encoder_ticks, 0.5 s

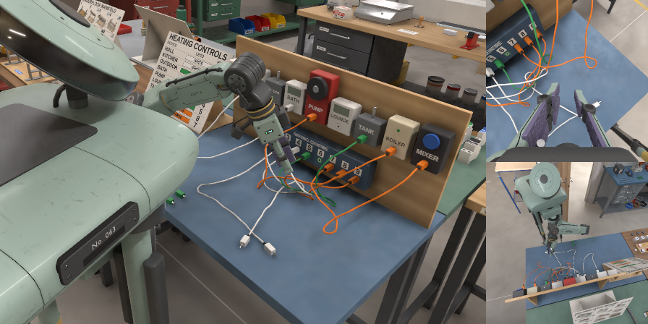R joints -37 101 46 124 -108 -97 -33, 553 -209 1044, 26 -37 -89, -87 -49 -5, 26. Torso joints 571. Base. Camera -258 -466 1558, 78 35 -52, 44 -90 5
1622,3194,2573,3463,817,941,1668,26,571,0,0,2048

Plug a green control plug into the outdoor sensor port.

1387,3123,2543,3552,692,922,1983,26,572,0,0,2048
